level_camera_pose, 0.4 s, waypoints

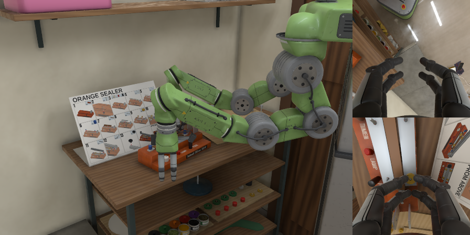R -12 629 1371, 0 100 0, -68 0 74, 8, tips 18 -12 145, 18 12 145, -18 7 144, -18 -7 144. L -33 572 919, 0 100 0, 4 0 -100, 35, tips 18 25 147, 18 -25 147, -18 -25 147, -18 25 147. Base. Camera 716, 0 38 92, 100 1 0
R497657593500600500432500574008t500500500i500500500m500500500r500500500 L492643480500600500504500400035t500500500i500500500m500500500r500500500 B500500500

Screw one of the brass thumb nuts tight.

R495656594500600500404500529008t500498502i500501501m500506502r500494502 Lt500501500
